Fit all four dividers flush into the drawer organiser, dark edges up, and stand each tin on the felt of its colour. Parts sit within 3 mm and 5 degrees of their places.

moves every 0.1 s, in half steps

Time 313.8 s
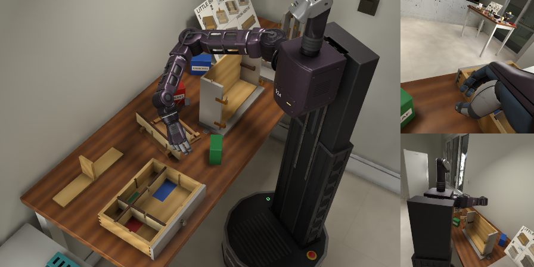C546 R500816539539592499509495401017t513524604i520554605m506554605r492533556l482533550e504755616

R483478572500540500500e534474589
R481480572498540500500e539472586
R482480574498538502500
R482480574498538500500
R483480572500538500500
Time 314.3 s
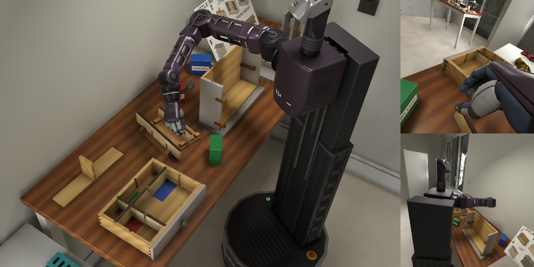C546 R495811557536592484475493403017t513524604i520554605m506554605r492533556l482533550e514748637

R483480572500540500500
R483480572500538502500
R483480572500538502500
R483480570500538502500
R483484572500540502500
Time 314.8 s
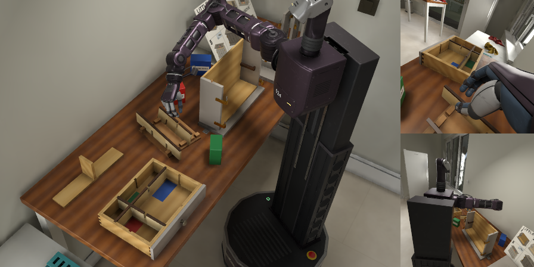C546 R490806575527592473444492417017t513524604i520554605m506554605r492533556l482533550e529744653

R483492570500538502500
R484508566500536500500
R486526558500532500500
R490550539500522500500
R495566515500510502500
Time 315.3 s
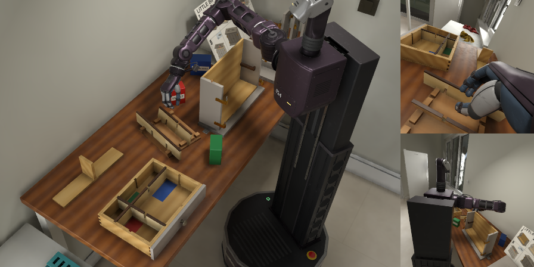C546 R486810589519592467425491434017t513524604i520554605m506554605r492533556l482533550e538742659

R498578502
R500574498
R500558498
R502540498
R500518498
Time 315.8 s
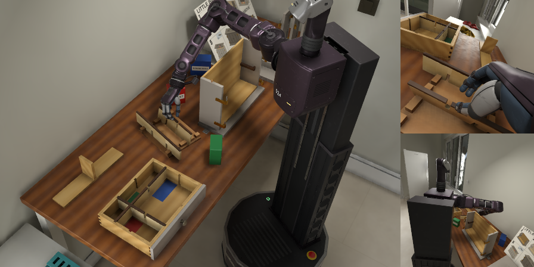C546 R486827589518592466425491435017t513524604i520554605m506554605r492533556l482533550e532746655

hold
hold
R503498497
hold
R502502498
R504510499
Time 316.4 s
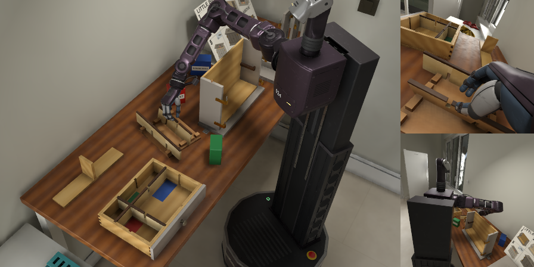C546 R486827589518592466425491435017t513524604i520554605m506554605r492533556l482533550e532746655

R504520499
R504532499500500498500
R502534498
R502528498
R500518498
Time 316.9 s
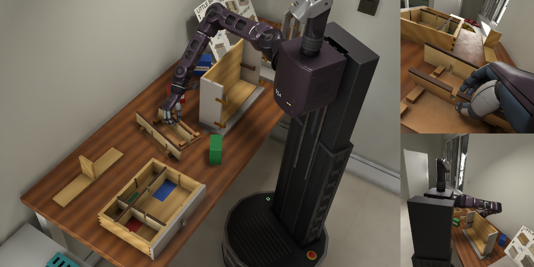C546 R487835590519592466425492435017t513524604i520554605m506554605r492533556l482533550e530750653

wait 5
R501500496
hold
Rr500501500
hold
hold
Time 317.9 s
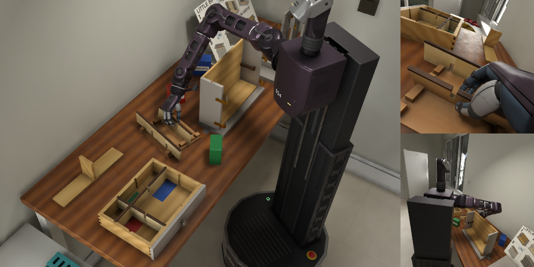C546 R487835590519592467425492435017t513524604i520554605m506554605r492534555l482533550e529751652

Rt500505500i500496500m500495500
Rr500500501
Ri500495500m500495500
Rt500505500i500495500m500495500
Rt500504500i500495500m500495500
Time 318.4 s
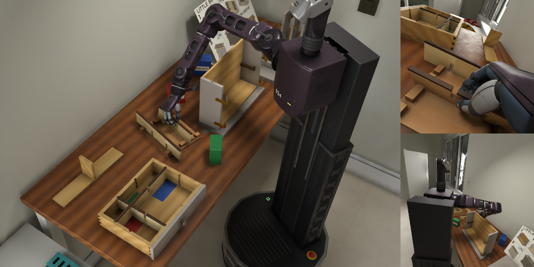C546 R487835590519592467425492435007t513529605i520549605m506549605r492534555l482533550e529751652

Rt500503500i500495500m499500500
Rt500503499i499499500m499498499
Rt501510496i498497498m499496497r500500498l500500498
Rt501515494i498494497m500492496
Rt502515494r500500498l501500498
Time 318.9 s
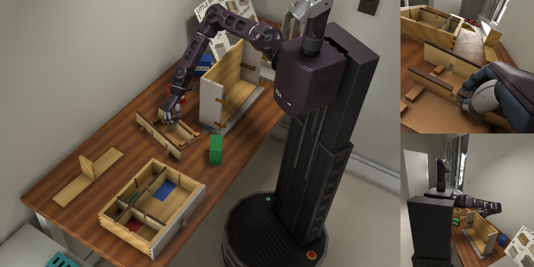C546 R487835589519592466425492435004t513531604i520548605m505548605r492534554l482533549e529751652

R497496495502500498500r500500498l501501498
R496490491505498495500i499493497r500500498
R490476488506496493500t501513495r500500498l500500498
R488462487508494491500r500500498l500500498
R490442490508496491500
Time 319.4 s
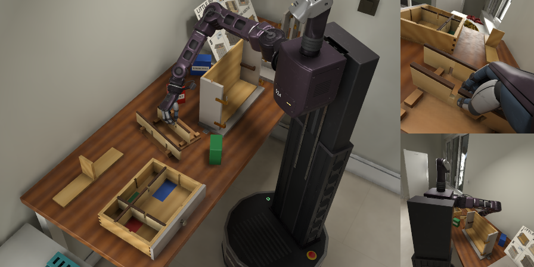C546 R485831588524593470426497433003t513532604i520548605m506548605r492534551l482534546e527748651

R495422495505498495500r500500498l500500498
R500408498
R503404497r500500498l500500498
R501414478500498500500
R496432444500496500500
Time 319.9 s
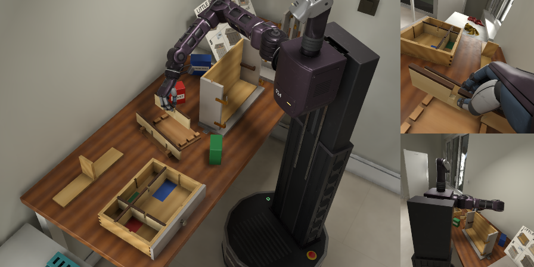C546 R484812587526593473427500432003t513532604i520547605m506548605r492534549l482534544e533743656

R490458412500494500500r500501499l500501499
R487482389500492500500
R486498381500490500500e426504433
R488506381500492500500e426512423
R490508381500492500500r500501499e431508420
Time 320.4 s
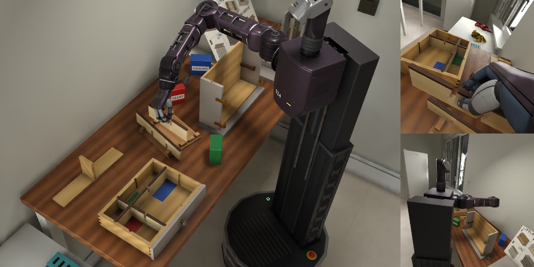C546 R481806561528593475432501427003t513532604i520547605m506548605r492535548l482535543e518743643

R490508381498492500500
R490508381500492502500
R490508383500492502500
R490508381500490500500
R488508383500490500500
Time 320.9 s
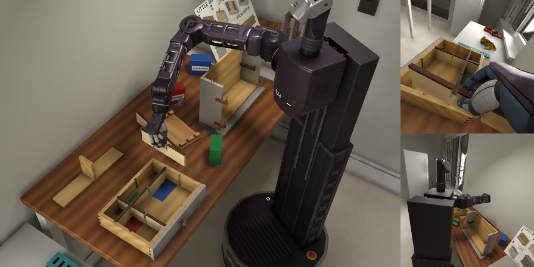C546 R478808532530593477438501422003t513532604i520547605m506548605r492536547l482535543e503746618

R488510383500492502500
R490512383500492502500e481518388
R491514390500492502500e490522392
R492518402500494502500e499528400
R493522427498496502500e504530423
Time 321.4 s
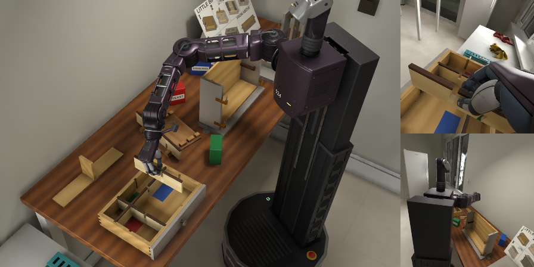C546 R475812503532593480444501417003t513532604i520547605m506548605r492536547l482535543e499751591

R495522456
R498518481500498502500
R501508494
hold
hold
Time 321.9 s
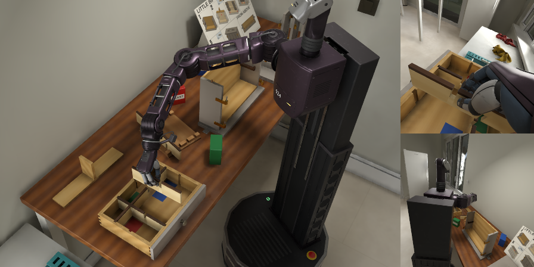C546 R475816497531593480445500416003t513532604i520547605m506548605r492536547l482535543e500755584

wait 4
R504498501
hold
hold
hold
R504502501502500500500
R504506501504502501500
R504508501506502499500
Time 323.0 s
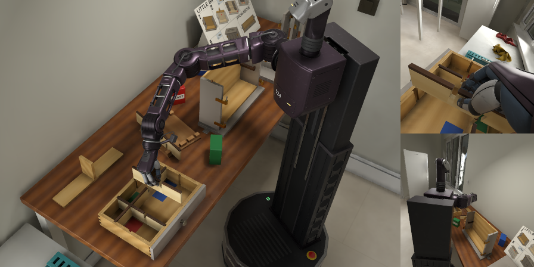C546 R475816498531593480445501416003t513532604i520547605m506548605r492536547l482535543e500755584

R504508499506500499500
R504508499
R504510501
R502510500
R502510500
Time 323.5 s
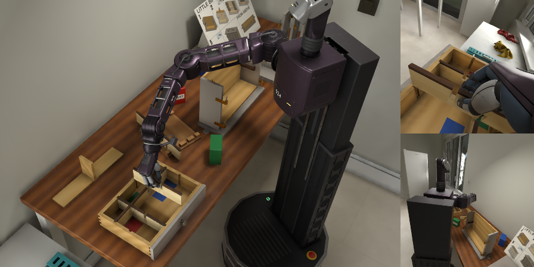C546 R475819498532593483445504417003t513532604i520547605m506548605r492536547l482535543e500756582

R502508498
R502508498
R504510499
R504512499
hold
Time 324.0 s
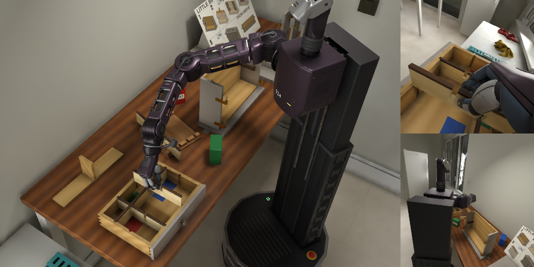C546 R475822498532593483445504417003t513532604i520547605m506548605r492536547l482535543e501758582

R502502498
hold
hold
R502502500t499513495
R502506500
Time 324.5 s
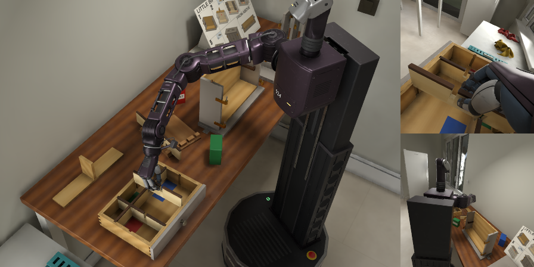C546 R475823498532593483445504417003t513532604i520547605m506548605r492536547l482535543e501758581

R502516498
R502524498
R502524498
R502518500
R502514498
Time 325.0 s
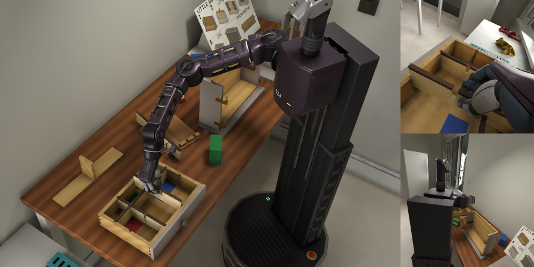C546 R475828498532593483445504417003t512532604i520547605m506548605r492536547l482535543e502762580

R502516498
R502522498
R504532499
R504530501
R502520500
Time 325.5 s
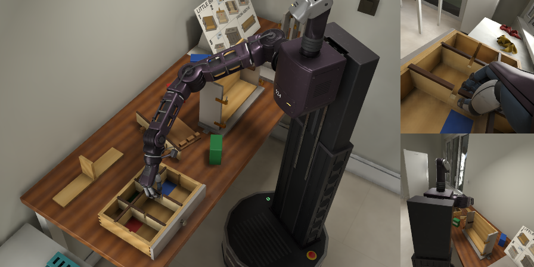C546 R475835498532593483445504417003t512532604i520547605m506548605r492536547l482535543e504767578

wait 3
R502500498
Rt501513495i498492497
Rt500507498i499496499m500497499
Rt499500500i501500500m500499500
Rt500498500i500502500m500502500
Rt500496500i500504500m500504500
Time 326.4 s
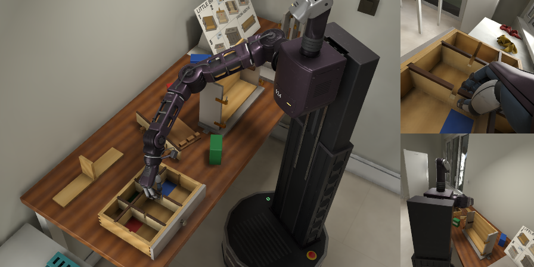C546 R475835498532593483445504417006t512530604i521548605m506548605r492536547l482535543e505768578

Rt500496500i500505500m500505500
Rt500497500
Ri500502500m500502500
hold
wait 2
R502496498
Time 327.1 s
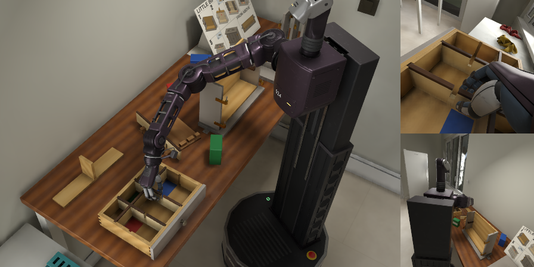C546 R475835498532593483445504417014t512526604i521553605m506553605r492536547l482535543e505768578

R502492498
R502486500r500499501l500500501
R502476500t500499500i500501500m500501500r500498503l501498502
R502460509500502500500r500499505l500499504e485466521
R503444523498504500500r500499504l500499503e479450541
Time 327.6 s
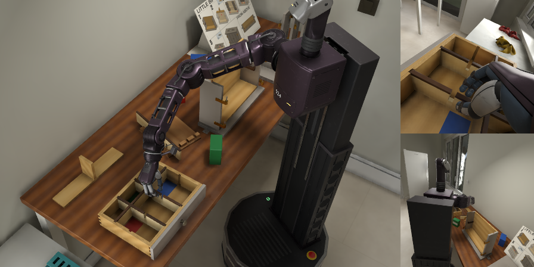C546 R475831498531593483445504417015t512526604i521554605m506554605r492534550l482533545e503764580

R501444551497506497500t500499500i499500500
R501458582497508495500r500500502l500500501
R500476606495510495500l500500501
R500488616495512495500r500500502
R501494619493512494500m499500500r500500503l501500503
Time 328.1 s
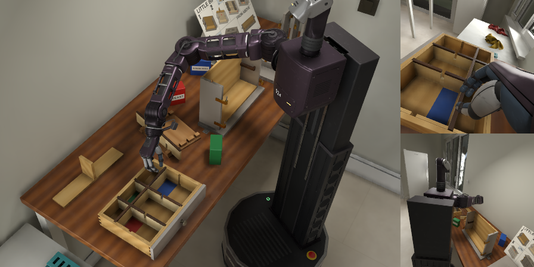C546 R474822522533591476437502422017t512525604i520554605m506554605r492534554l482533547e501756603

R502498615493512494500e526494608
R502500617493512494500e533496603
R502500617493512492500e540498599
R501500619493512494500
R501502619493512494500
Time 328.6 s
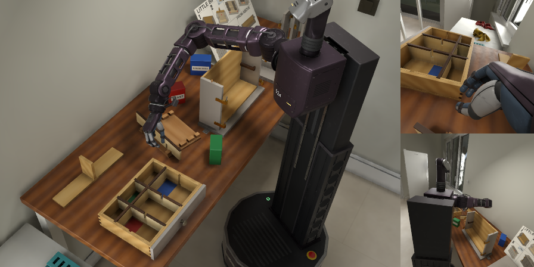C546 R474822551534588467429500429017t512525604i520554605m505554605r492534556l482533550e510755629

R501506611495512495500
R502514598495510495500
R501520574497508497500
R501524545
R500518520498502500500
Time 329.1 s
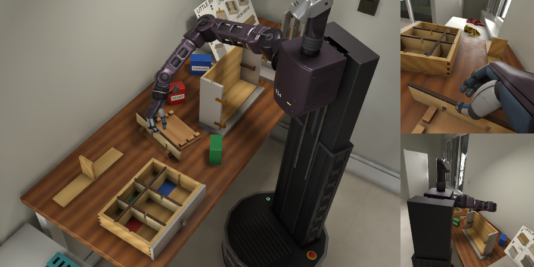C546 R474826571534586461425500434017t512525604i520554605m505554605r492534556l482533550e519756641

hold
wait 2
R502500498
hold
R502502498
R501508496
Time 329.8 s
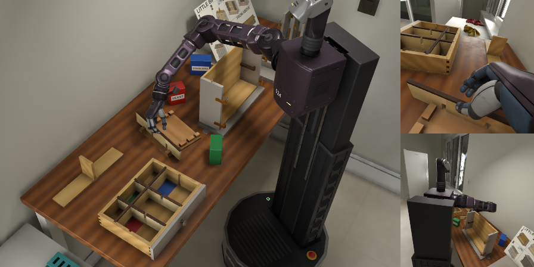C546 R474827571534586461424500435017t512525604i520554605m505554605r492534556l482533550e520757642

R501518496502500500500
R503528497
R502530498
R502524498
R502514498
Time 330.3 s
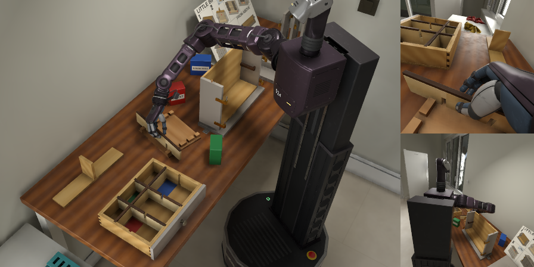C546 R474833571534586461424500435017t512525604i520554605m505554605r492534556l482533550e519761640

hold
hold
Rt500504500i500496500m500495500
hold
Rt500504500i500496500m500495500
Rt500504500i500495500m500495500
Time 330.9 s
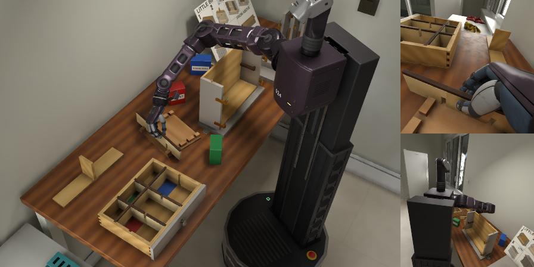C546 R474834571533586461424500435009t512528604i520550605m505550605r492534555l482533550e519761639

Rt500504500m500495500
Rt500504500i500495500m500499500
Rt500502499i500499499m500498499
Rt501508497i499497498m500496497r500500499l500500499
Rt502513495i499494497m500493496r500500497l500500498
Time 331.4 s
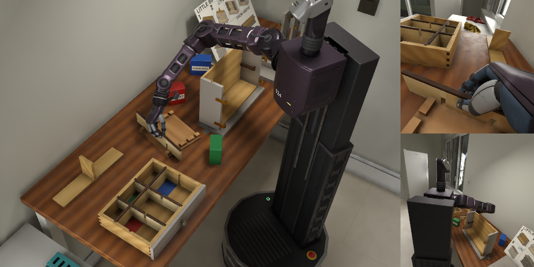C546 R474834571533586461424500435006t512529605i520547606m505548606r492534556l482533550e519761639

Rt502515494
R500498498i499494498l500500498
R502486498t501511496m499494498r500500498l500500498
R502470498t501509497i499496498m499495498r500500498
R502442498r500500498l500500498
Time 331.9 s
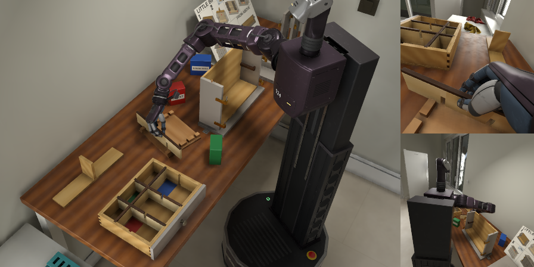C546 R474831571534586461424500435004t513531604i520547605m505547605r492534552l482533547e519760640

R502418498r499500498e504450521
R502398498t501510497i499495499m500494497r499500498l500501498
R502390498t501512496i498494499r500500498
R503388497t501513495i498493498m500493496r500501498l500501498
R501390496
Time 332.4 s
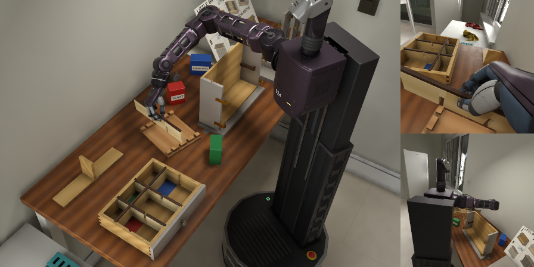C546 R474808571533586461424500435004t512531604i520547605m505547605r492534549l482534544e522748646

R501390496t502514495m499492496
R500388498m499493497r500501499l500501499
R502390498
R502392498
R503394497
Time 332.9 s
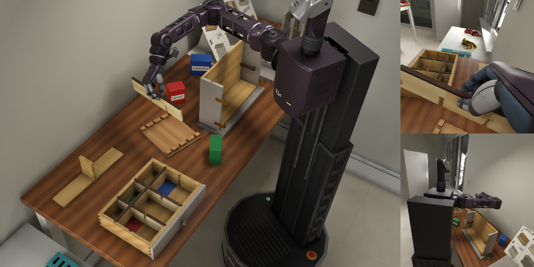C546 R474780571533586461424500435003t512531604i519547605m505547605r492535547l481535543e524742649

R503406497
R503428497
R500456498
R500478498
hold
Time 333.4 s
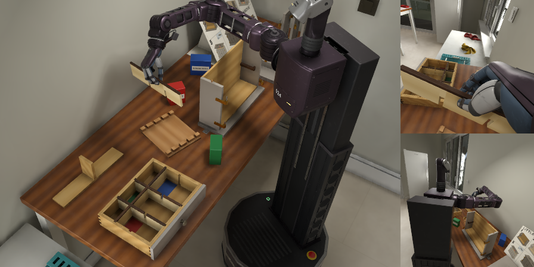C546 R474765571533586461424500435003t512531604i519547605m505547605r492535547l481535543e524739649

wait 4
R503500497
hold
R503500497
hold
hold
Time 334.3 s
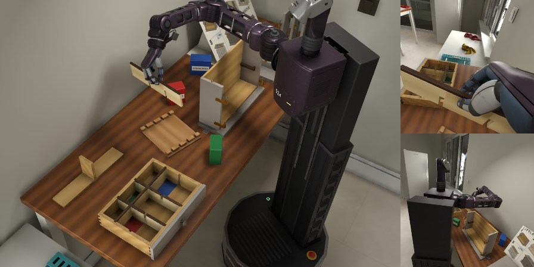C546 R474765570534586461424500435003t512531604i519547605m505547605r492535547l481535543e524739648

B500502497
B501509488
B502519475
R505496495502500500500 B504530461
R506496491 B505539450
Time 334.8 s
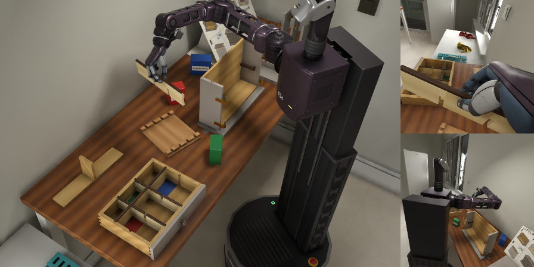C546 R478765573530586459419501441003t512531604i519547605m505547605r492535547l481535543e532739647

B506546441
B507552432
B508557424
B509559421
B510560420
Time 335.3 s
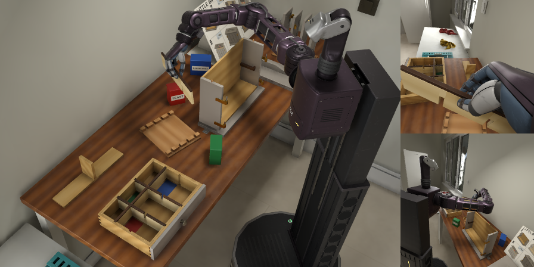C546 R493765580519586453407500464003t512531604i519547605m505547605r492535547l481535543e562739638

Rt501514495r500501499 B510559422
B508555427
B507551432
B506545441
B505538450
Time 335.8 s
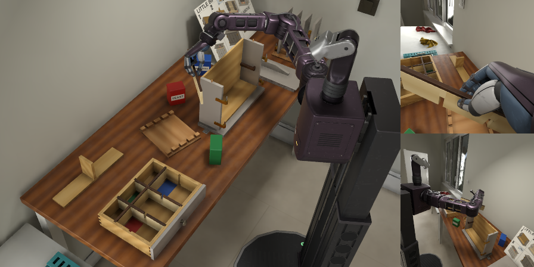C546 R508765582507586450401500488003t512531604i519547605m505547605r492536547l481535543e591739620

B504528463
B502518476
B501508489
hold
hold
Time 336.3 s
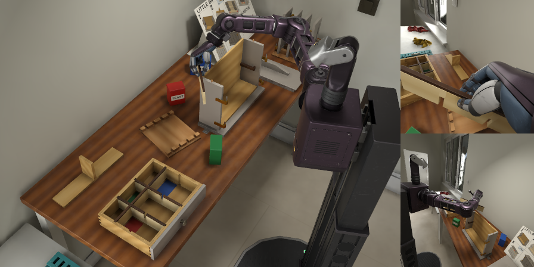C546 R511765582504586449400501494003t512531604i519547605m505547605r492536547l481535543e598739614

hold
hold
R501486493
R499476494
R491472476500504500500
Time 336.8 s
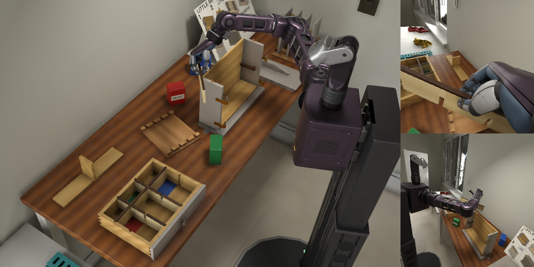C546 R511762581504586449400501494003t512531604i519547605m505547605r492536547l481535543e598739614

R481478451503510501500
R472502422503514501500
R466524405504518503500
R464542400504518503500
R462548401504520503500
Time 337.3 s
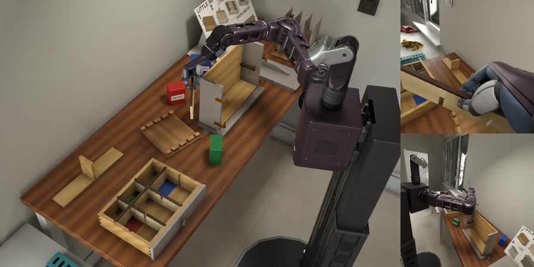C546 R503766562496587452400499507003t512531604i519547605m505547605r492536547l481535543e589740612

R463550403503520501500
R463550403503520501500e421510473
R465548402504518503500
R464546402504520503500
R464548402503520501500
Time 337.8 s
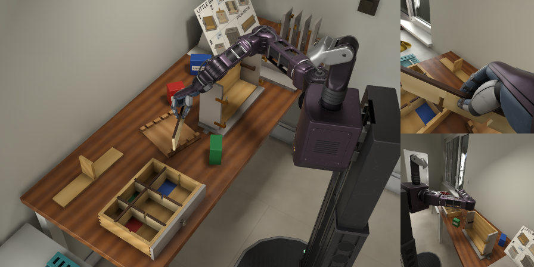C546 R493779537488589455403498523003t512531604i519547605m505547605r492536547l481535543e568744605

R464548404503520501500
R463550403504518503500
R463550403505518502500
R464550402504520500500e419528408
R466548401504520500500e425510403
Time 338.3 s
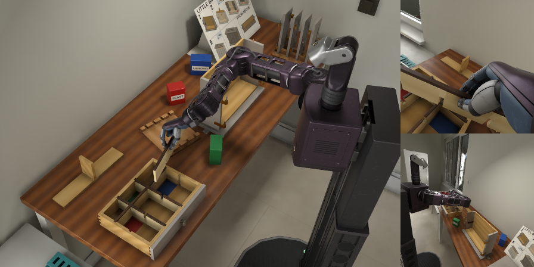C546 R484791516481590460407497537003t512531604i519547605m505547605r492536547l481535543e546753585

R464546402504518503500e429486397
R465548404504518503500e434474389
R465550404504518500500e443476379
R467550407504518500500e458498378
R470550419503516501500e475522390
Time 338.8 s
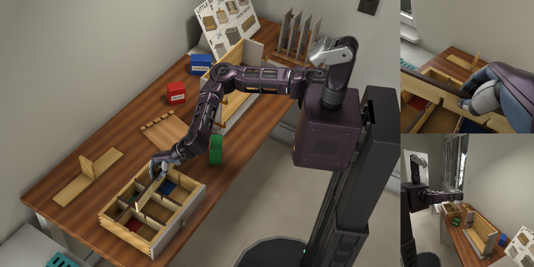C546 R474805490474591467415495552003t512531604i519547605m505547605r492536547l481535543e531750557

R477550433503514501500
R487538458
R494530478502504499500
R498514492500502500500
hold
